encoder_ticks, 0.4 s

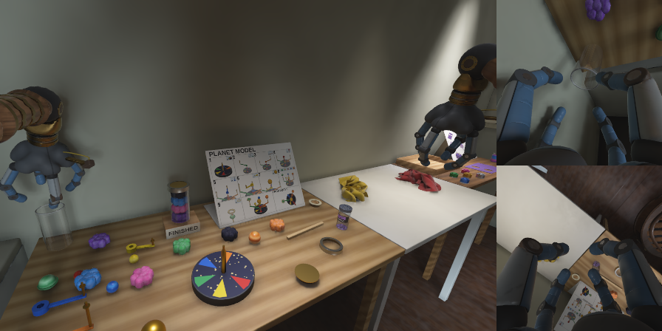R joints -56 -37 76 128 29 -101 -92, 419 -548 319, 19 -17 -97, 2 99 -17, 58, tips 0 -39 179, 39 0 179, 0 39 179, -39 0 179. L joints 65 37 -66 75 18 -72 31, 736 598 194, 31 26 -91, -78 -48 -40, 88, tips 0 54 179, 54 0 179, 0 -54 179, -54 0 179. Torso joints 591. Base. Camera -36 247 516, 89 -32 -33, -33 -94 4
1410,1628,2912,3510,2378,898,1001,58,0,-39,179,39,0,179,0,39,179,-39,0,179,2787,2465,1298,2897,2257,1229,2402,88,0,54,179,54,0,179,0,-54,179,-54,0,179,591,0,0,2048

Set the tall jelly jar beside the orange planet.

1410,1628,2912,3509,2378,898,1001,59,0,-39,179,39,0,179,0,39,179,-39,0,179,2762,2460,1306,2833,2252,1283,2398,88,0,54,179,54,0,179,0,-54,179,-54,0,179,591,0,0,2048
